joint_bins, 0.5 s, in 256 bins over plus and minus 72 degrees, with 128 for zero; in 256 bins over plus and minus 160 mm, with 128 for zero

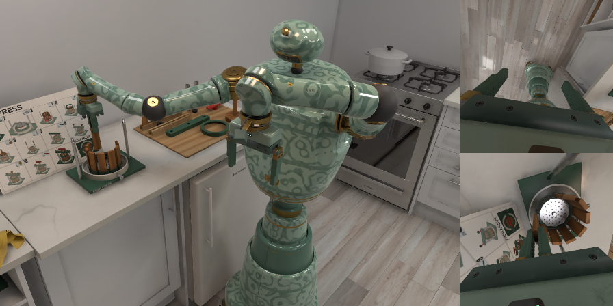R joints 79 27 66 58 67 137 57, 394 -673 169, -1 0 -100, 10 99 0, 9. L joints 130 23 -107 73 163 -121 89, 505 145 379, 0 0 -100, 0 -100 0, 110. Torso joints 396. Base. Camera 1154 562 894, -68 -51 -52, -61 79 2

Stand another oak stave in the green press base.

123 128 128 124 138 122 137 0 128 128 128 128 128 128 128 255 128 128 128 128
